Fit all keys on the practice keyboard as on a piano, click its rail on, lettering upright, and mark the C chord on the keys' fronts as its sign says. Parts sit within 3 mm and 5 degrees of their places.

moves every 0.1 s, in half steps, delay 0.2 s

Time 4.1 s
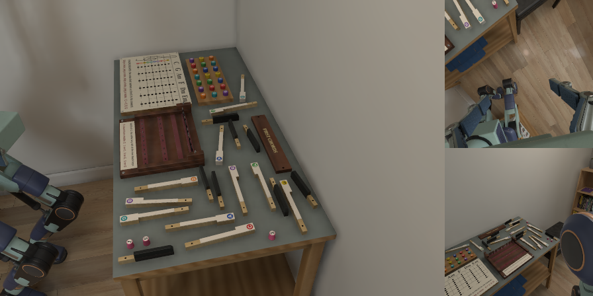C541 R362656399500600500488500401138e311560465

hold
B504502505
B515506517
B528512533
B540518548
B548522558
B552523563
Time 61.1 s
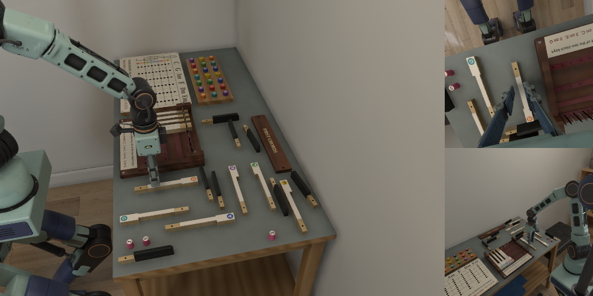C541 R449695445499600499479500598026e390566417

R498520502
R500520502
hold
R500504500
hold
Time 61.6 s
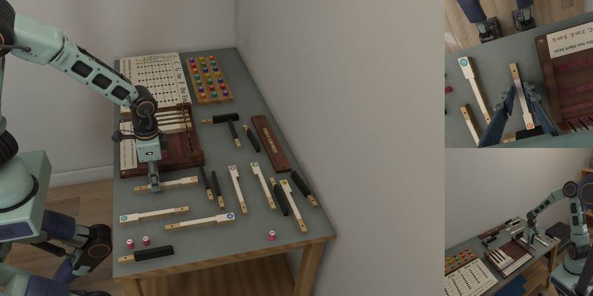C541 R449700445499600500479499598026e394568417

hold
R502500500500500500474
hold
R500500500
hold
hold
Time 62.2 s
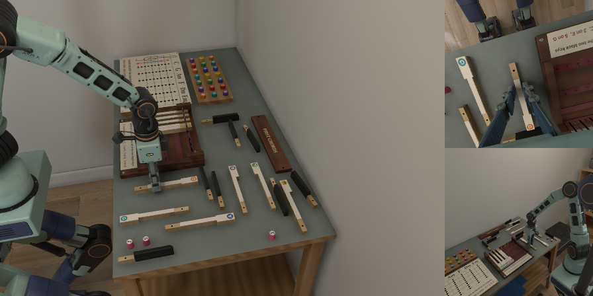C541 R449700445499600500479499598014e394568417

hold
R500496500
R500484500
R500468502500504500500
R501444510500514500500
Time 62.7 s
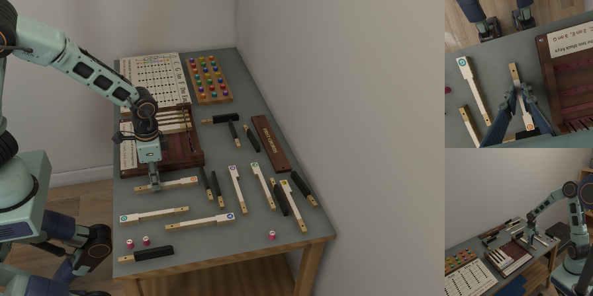C541 R449700445499600500479499598013e393567417

R503428520500530500500
R506434538500560502500
R509452555500588502500
R509474563500600502500
R509488565500602500500
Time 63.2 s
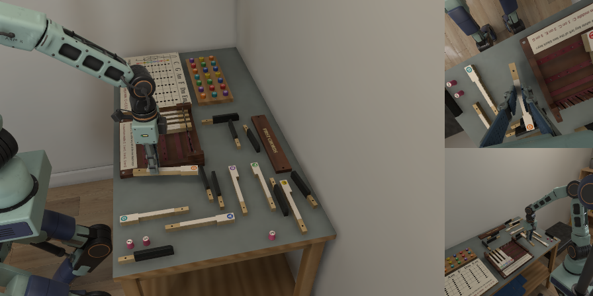C541 R450684451499600501514500599013e385564422

R511496565500602500500
R511500565500602500500
R511502565500602500500
R509502565500604500500
R509500563500604498500
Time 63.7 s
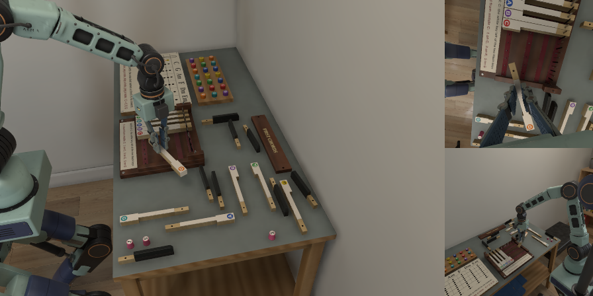C541 R453682469499600500589501545013e390566430

R509498563502602498500
R511498565502604498500
R509502565500606500500
R509504565500606500500
R509504563502600500500
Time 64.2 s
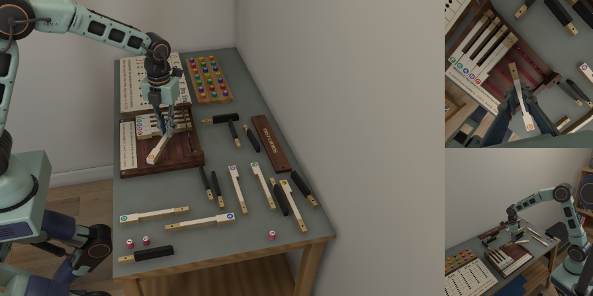C541 R456682486501600500587500451013e394570441

R507506552502584500500
R504510540500568500500
R503516524500544500500
R501516512502522498500
R502510504
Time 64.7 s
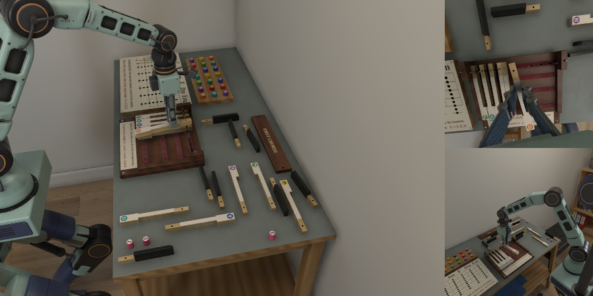C541 R457684500500600500527500404013e397574451

R500502500500502500500
R500500500
hold
hold
hold
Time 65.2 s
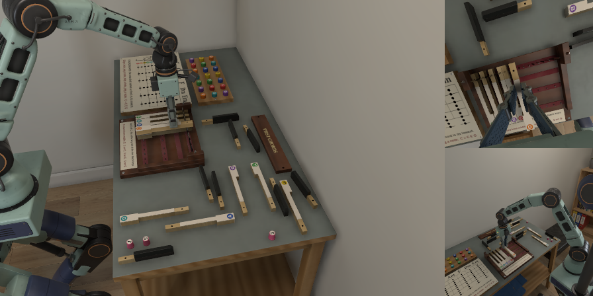C541 R458686501501600500521500402013e397575451

hold
R500502500
R498506500
R498508500498498502500
R498510500
R500512500
R500512500
R500510500
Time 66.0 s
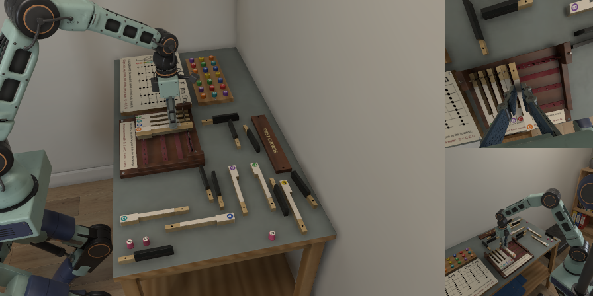C541 R457688501500600499522499402013e398576452

R500510500
R500510500
R500510500
R500510500
R500510500
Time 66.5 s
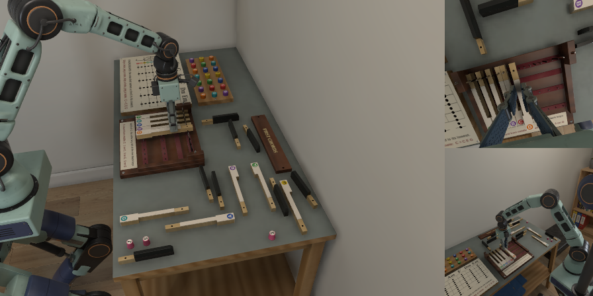C541 R457691501500600499522499402013e399576453

R500510500
R500510500500502500500
R500508500
hold
hold
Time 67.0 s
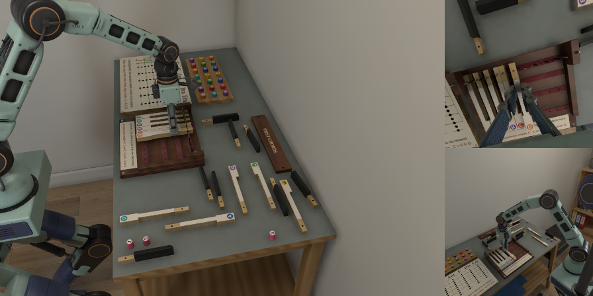C541 R457693501500600499521499402013e400577454

hold
R500500500500500500511
hold
hold
hold
R500492500
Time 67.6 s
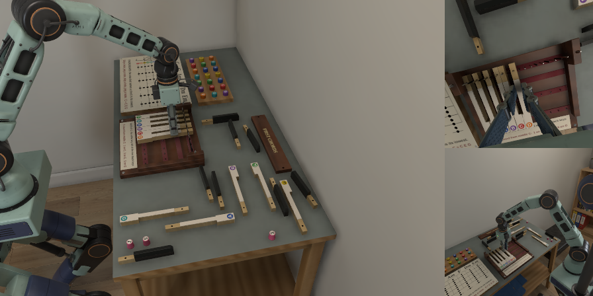C541 R457694501500600499521499402024e400577454

R502476498
R515464487500508500500
R534458470500518498500
R559466447500528494500
R580482426500538492500
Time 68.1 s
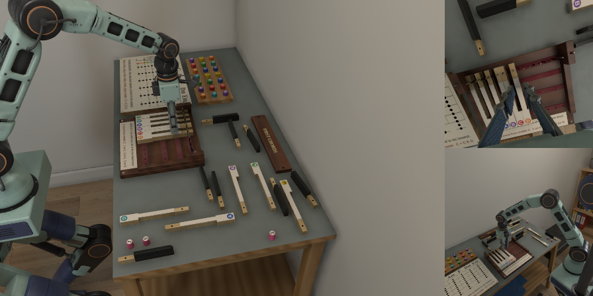C541 R460688499500600499517499401025e399575451

R592496417501544490500
R597500411501548490500
R597500413501548488500
R595500413503546488500
R593500415505546488500
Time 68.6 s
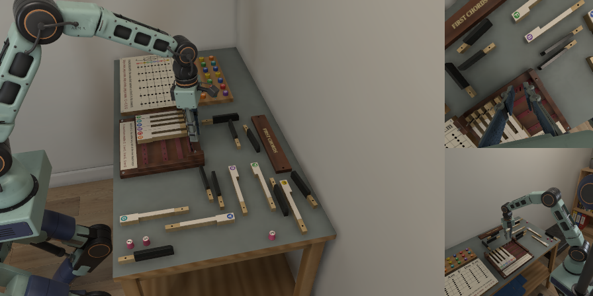C541 R482684478508600498478500402025e405578447

R595500413505546488500
R597502413505546488500
R595502415505544488500
R593500415507544488500
R595500413509546488500
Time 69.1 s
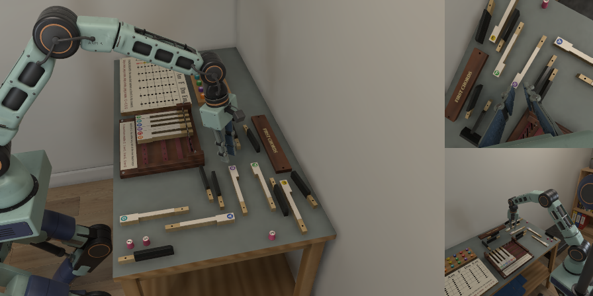C541 R508685454516599497439508421025e416586442

R595500413509546486500
R597500413509546486500
R595502415511544487500
R595508415511544487500
R584518424509538488500
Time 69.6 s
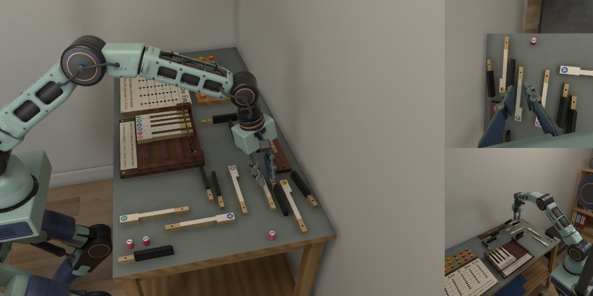C541 R533685430525597495413520455025e431602433

R561536447509528490500
R538540470504516492500
R517532489500506496500
R504518500
R502508500500500498500
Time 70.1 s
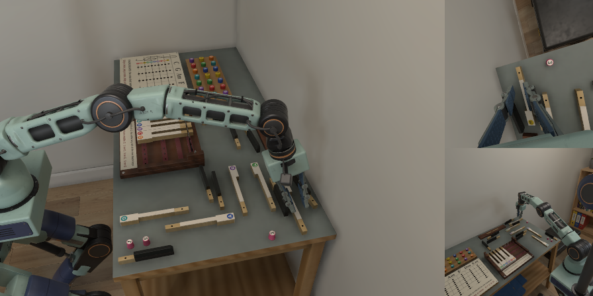C541 R550692415530595495406529481025e441621425

hold
hold
hold
hold
hold
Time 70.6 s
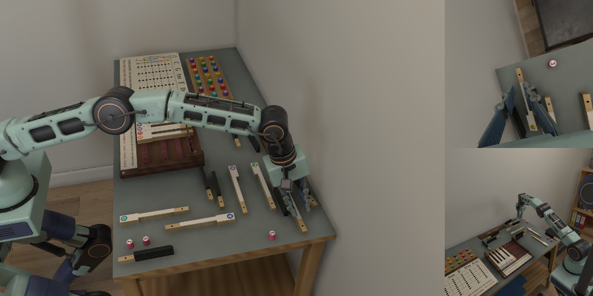C541 R550694415531595495406530481025e441621425

R496510500500498500500
R494520500
R496526502500498500500
R500528502
R500524500
R500520498
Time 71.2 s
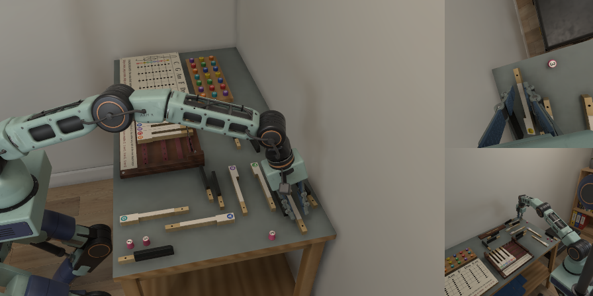C541 R549699415531595495407530479025e440620426

R500510500
hold
hold
hold
R500500500500500500476
hold
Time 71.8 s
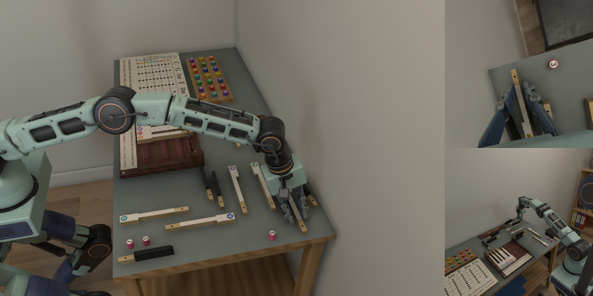C541 R549702415531595495407530479025e441621426

hold
hold
hold
hold
R500498500
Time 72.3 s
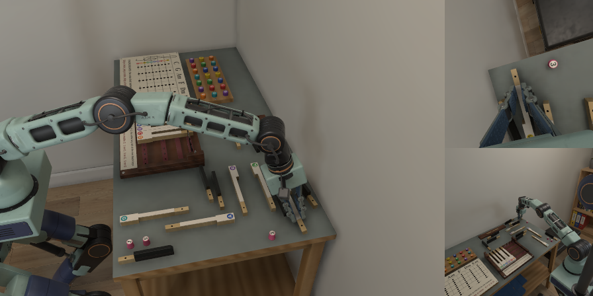C541 R549701415531595495407530479013e441621426

R500486500
R500468500
R496442504500498500500
R485424513498492502500
R458422538494480504500
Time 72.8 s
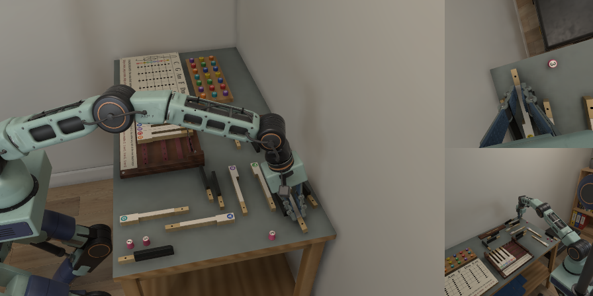C541 R549697415531595495407530479013e440618426

R431436560492468508500
R414458578489458509500
R408478583489454509500
R406492583489454509500
R405496585489452509500
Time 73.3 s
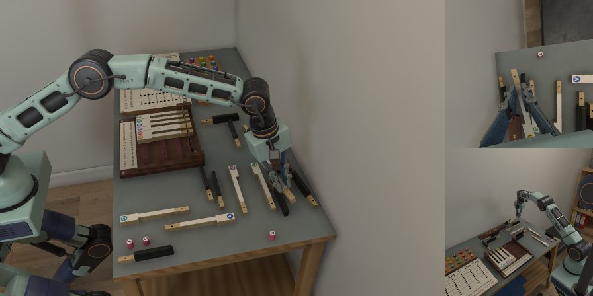C541 R534680430528596497415524453013e425594435

R405500585489452509500
R405500585491452510500
R408500583491454510500
R408500583491454510500
R405500585494452508500
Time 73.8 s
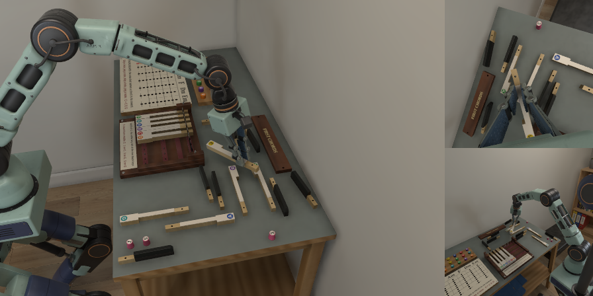C541 R505680455522598499447511416013e409579441

R408500583496452508500
R408500583496452508500
R405502585494452508500
R405504585496454508500
R408508583496454508500
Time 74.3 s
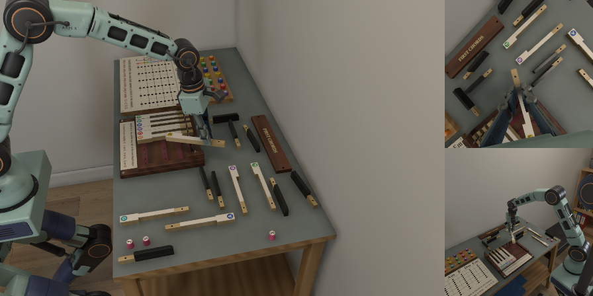C541 R483680476516599502484504401013e397572444

R424516568498460506500
R443522551500470504500
R468526528500484504500
R489522511500494502500
R500514502
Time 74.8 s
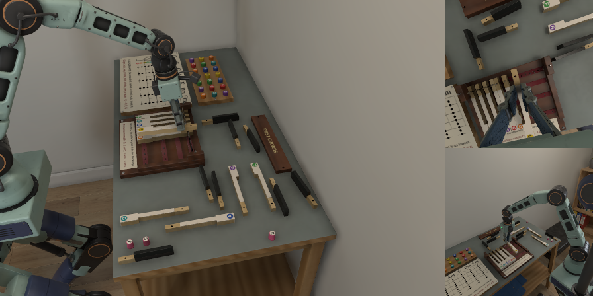C541 R462684495511599504520501402013e393571447

hold
hold
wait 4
R500502500498500500500
R500506500494498500500
R500510502494498500500
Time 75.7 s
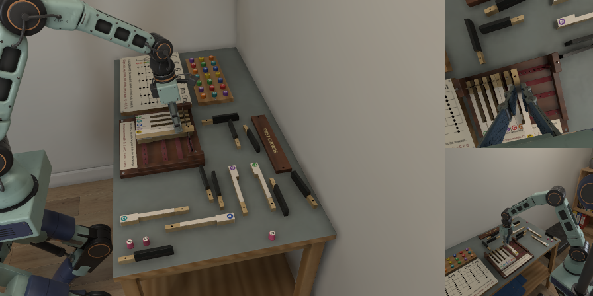C541 R462686495510599503521501402013e394571448

R500512502496500500500
R500512500
R500512500
R500512500
R500510500
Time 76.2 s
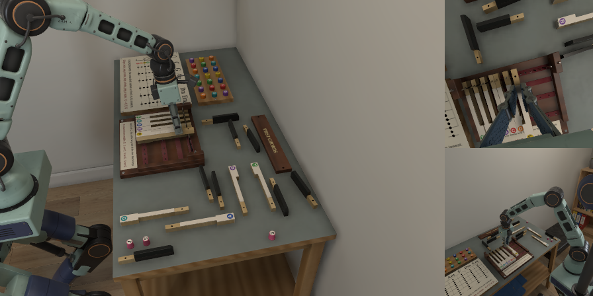C541 R462689495511599500522498402013e395573450

R500510500
R500510500500500502500
R502510500500500506500
R502510500
R502510500500502504500
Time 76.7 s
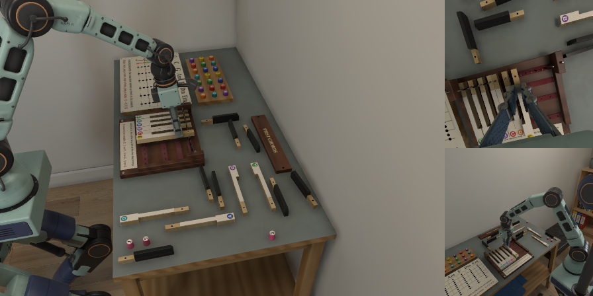C541 R462692495509600500522498402013e397574451

hold
hold
hold
R500500500500500500510
R500500500500500500505
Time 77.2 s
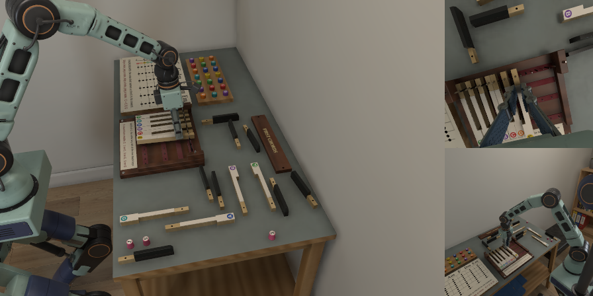C541 R462693495507600500521498402013e398575451

hold
hold
R502498500
R504486496500502500500
R513474489500510500500
R538470472502524500500
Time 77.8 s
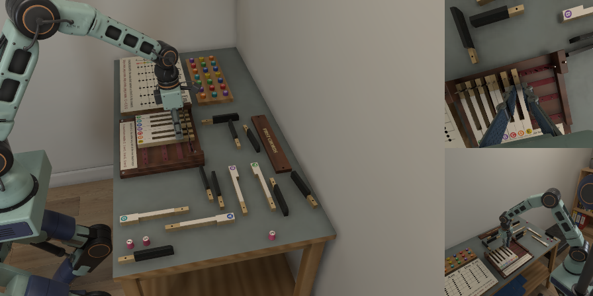C541 R462692495507600500521498402018e398575451

R563476451502538500500
R584488434504552498500
R596496423504562498500
R602500417506564498500
R604500417506564498500
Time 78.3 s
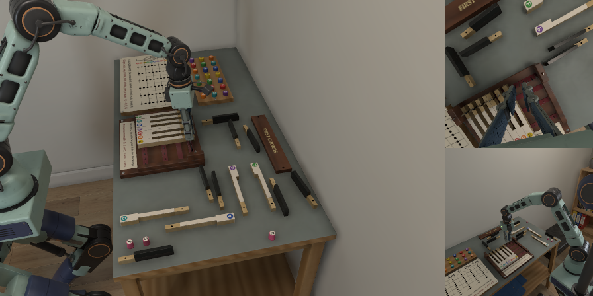C541 R477687483507600500487501401018e404577448

R602500417506566498500
R600500421506564498500
R602500419504564498500
R602502419504564498500
R602504419506564498500
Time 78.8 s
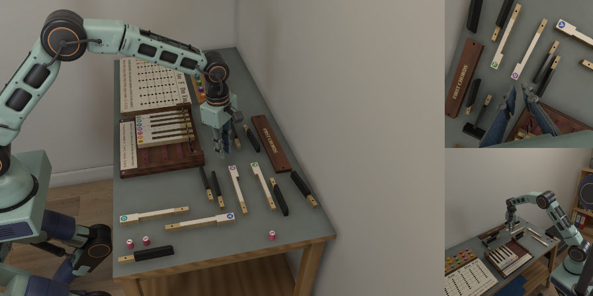C541 R505687460507600501432505427018e420590444

R598508423506562498500
R581516438504550498500
R560524455504536498500
R535526474502520496500
R512522493
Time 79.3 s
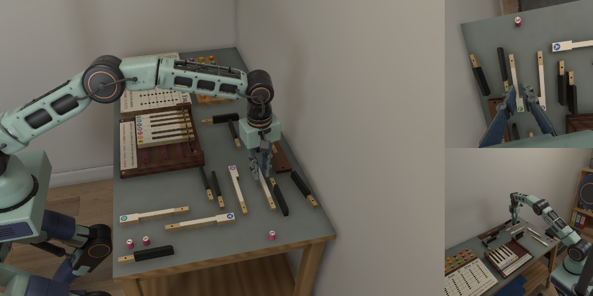C541 R529690441507600501404507473018e438616435

R502512502500502498500
hold
R502500500
hold
hold
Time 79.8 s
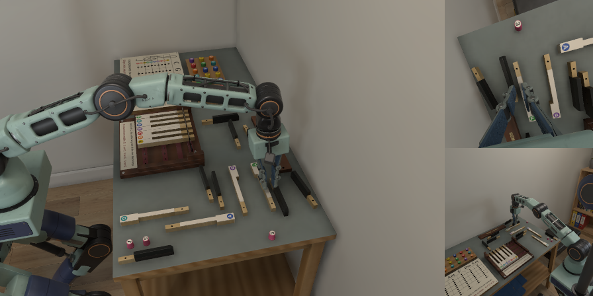C541 R532694438508600501403508479018e439618434

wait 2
R494504498
R490512497
R492522498
R498530500
R500530500
